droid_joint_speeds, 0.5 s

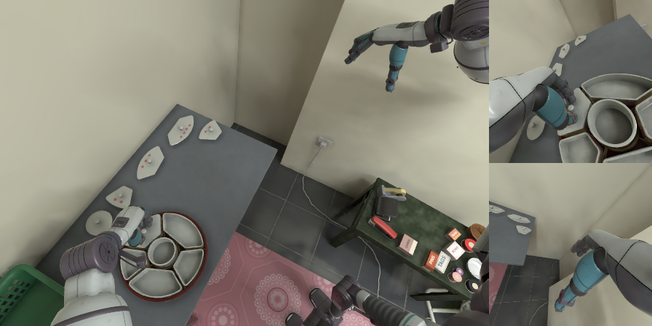R joints 92 68 -33 127 -107 100 -133, 597 -328 407, 0 0 -100, 100 0 0, 119, tips 21 -14 152, 30 130 154, 6 130 155. L joints 76 70 -58 95 94 -51 -25, 722 427 69, -1 -3 -100, -76 65 -1, 24, tips 21 -35 153, 34 -80 155, 9 -79 154. Torso joints 454. Base. Camera 396 352 898, 34 -35 -87, -64 -77 7

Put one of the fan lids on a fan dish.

[0.00, 0.00, 0.00, 0.00, 0.00, 0.00, 0.00, 0.00, 0.000, 0.000, 0.000, 0.000, 0.000, 0.000, 0.000, 0.000, 0.000, 0.06, -0.01, 0.02, 0.02, -0.08, -0.06, 0.12, 0.75, 0.000, -0.004, -0.001, 0.000, 0.003, 0.000, 0.000, 0.000, 0.000, 0.000, 0.000, 0.000, 0.000]
